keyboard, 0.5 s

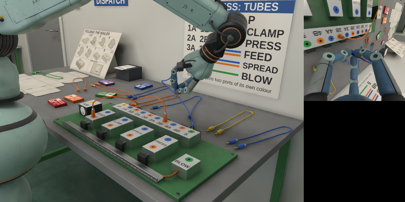R 87 244 820, -48 74 47, -5 -56 83, 9, tips 0 -17 147, 11 0 144, -9 3 144. Base. Camera 406, 0 34 94, 100 0 0

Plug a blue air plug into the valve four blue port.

> a8 f34 s26 i19 e1 l3 x9
